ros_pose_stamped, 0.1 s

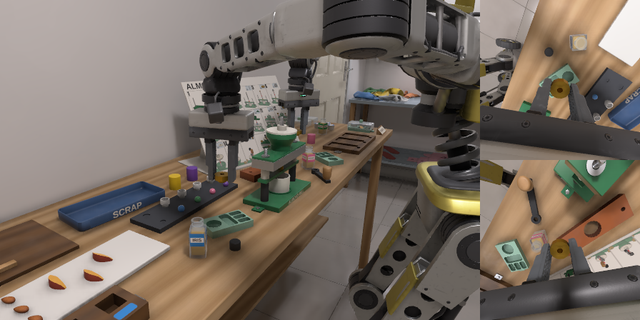R 359 -150 952, 0 0 -100, 80 60 0, 28. L 442 290 959, 0 1 -100, 100 -1 0, 29. Base. Camera 231 891 1193, 27 -91 -31, -96 -28 0
right_pose: {position: {x: 0.3588, y: -0.1499, z: 0.9522}, orientation: {x: 0.449, y: 0.894, z: -0.001, w: 0.002}}
right_gripper: {position: 0.0284}
left_pose: {position: {x: 0.4421, y: 0.2895, z: 0.9592}, orientation: {x: -0.710, y: -0.704, z: -0.003, w: 0.002}}
left_gripper: {position: 0.0285}
base: {forward: 0.0000, left: 0.0000, turn_left: 0.000}

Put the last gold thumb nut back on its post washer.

right_pose: {position: {x: 0.3570, y: -0.1115, z: 0.9692}, orientation: {x: 0.238, y: 0.971, z: 0.002, w: 0.001}}
right_gripper: {position: 0.0191}
left_pose: {position: {x: 0.4267, y: 0.2320, z: 0.9733}, orientation: {x: -0.711, y: -0.704, z: 0.000, w: 0.000}}
left_gripper: {position: 0.0186}
